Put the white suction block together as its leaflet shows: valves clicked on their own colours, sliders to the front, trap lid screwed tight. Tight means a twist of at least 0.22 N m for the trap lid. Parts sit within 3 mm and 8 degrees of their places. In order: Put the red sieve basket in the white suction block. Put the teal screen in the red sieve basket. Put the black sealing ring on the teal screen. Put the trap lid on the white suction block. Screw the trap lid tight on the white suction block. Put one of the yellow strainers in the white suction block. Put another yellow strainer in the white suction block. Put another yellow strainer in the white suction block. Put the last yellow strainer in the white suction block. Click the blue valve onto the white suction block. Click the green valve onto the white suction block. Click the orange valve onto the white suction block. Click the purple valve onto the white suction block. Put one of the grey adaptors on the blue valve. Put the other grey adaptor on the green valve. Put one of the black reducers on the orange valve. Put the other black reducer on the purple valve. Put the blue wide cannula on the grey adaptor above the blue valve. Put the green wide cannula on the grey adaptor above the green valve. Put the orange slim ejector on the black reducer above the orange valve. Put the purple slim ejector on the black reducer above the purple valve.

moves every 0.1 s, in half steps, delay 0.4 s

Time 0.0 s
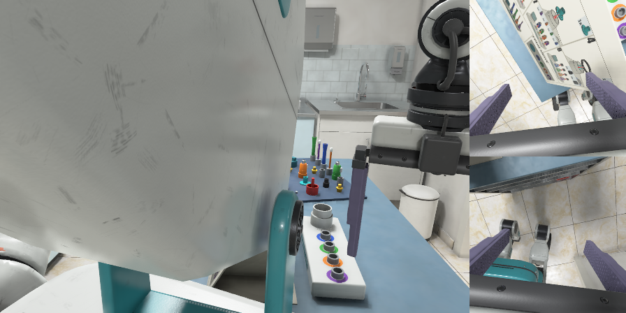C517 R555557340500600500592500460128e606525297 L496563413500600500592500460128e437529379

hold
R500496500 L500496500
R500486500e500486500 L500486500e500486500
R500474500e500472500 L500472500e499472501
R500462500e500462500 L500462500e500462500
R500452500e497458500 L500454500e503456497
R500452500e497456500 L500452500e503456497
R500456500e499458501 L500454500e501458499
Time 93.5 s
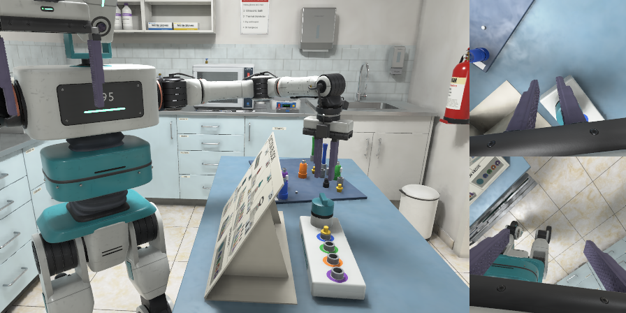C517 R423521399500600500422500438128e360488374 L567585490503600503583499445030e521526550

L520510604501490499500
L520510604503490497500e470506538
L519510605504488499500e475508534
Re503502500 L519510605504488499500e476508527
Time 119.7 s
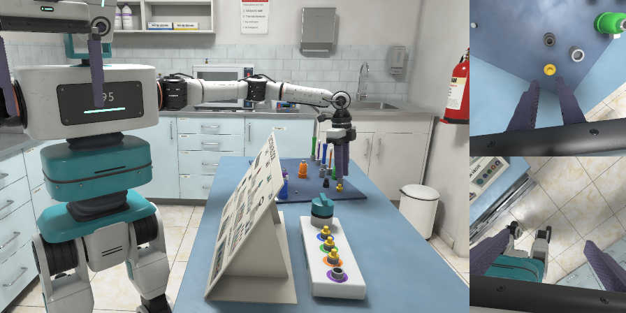C517 R423521399500600500422500438128e360488374 L596603533509599491569500572030e517528557

L500514500
L501528499
L501534499
L501530499
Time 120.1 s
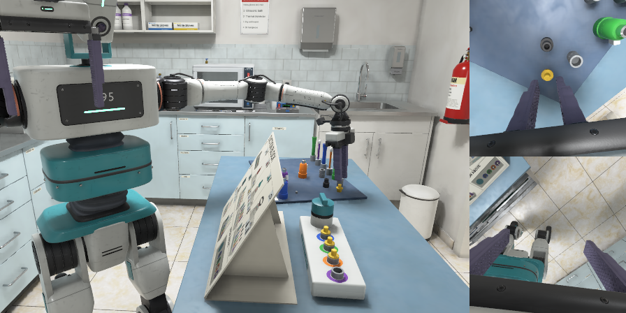C517 R423521399500600500422500438128e360488374 L596604534509599492569500573030e517528557

L500520500
L499512501
hold
hold
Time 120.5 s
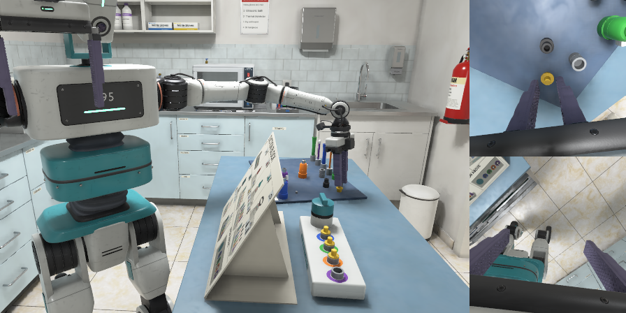C517 R423521399500600500422500438128e360488374 L596611534509599492569500572030e518529556

hold
L500500500500500500470
hold
hold
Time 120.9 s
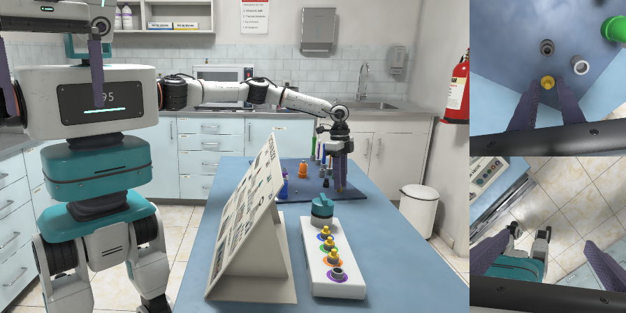C517 R423521399500600500422500438128e360488374 L596612534509599492569500573030e518529556

hold
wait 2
L500490500
L500474500
L500466500
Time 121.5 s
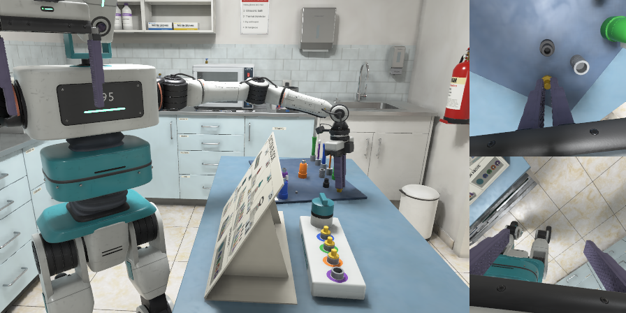C517 R423521399500600500422500438128e360488374 L596612534509599492569500573011e518529556

L500468500
L500478500
L501490499
hold
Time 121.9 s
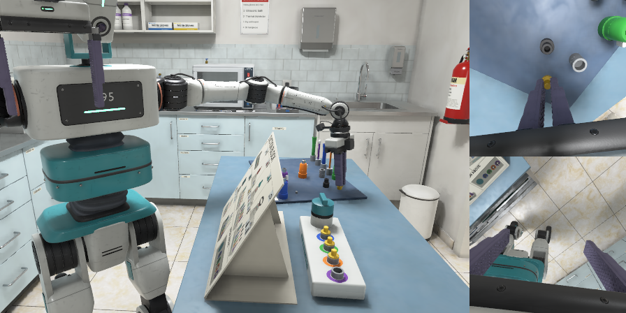C517 R423521399500600500422500438128e360488374 L596608534509599492569500573011e518528557

L500500500
hold
L499494490
L497484470500498500500
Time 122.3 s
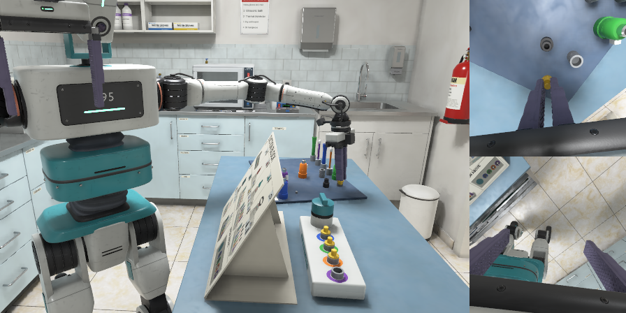C517 R423521399500600500422500438128e360488374 L596605534509599492569500573011e517528557

L494480443500496500500
L491484416500494500500
L490490401500494500500
L488494396500492500500
L489494393500492500500
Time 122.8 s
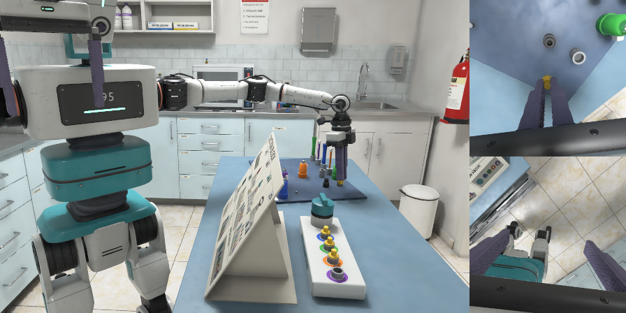C517 R423521399500600500422500438128e360488374 L595602530509599492568500573011e518528556

L489494393500494500500
L487494395499494501500
L487494395499492501500
L486494393499492499500
